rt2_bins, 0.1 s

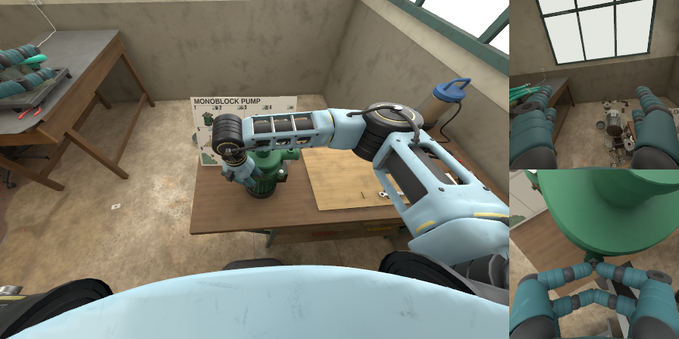R 392 12 196, 9 -9 -99, -51 -86 4, 3, tips 19 -9 109, 19 10 109, -19 4 106, -19 -5 106. L 477 427 527, 100 4 -7, 3 -99 -14, 112, tips 19 66 131, 19 -66 131, -19 -66 131, -19 66 131. Base. Camera 122 -3 675, 53 -4 -84, -8 -100 0

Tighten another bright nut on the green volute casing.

0 129 128 128 128 128 128 255 128 128 128 128 128 128 128 128 128 128 128 128 128 128 128 128 128 128 0 128 128 128 128 128 128 128 128 128 128 128 128 128 128 128
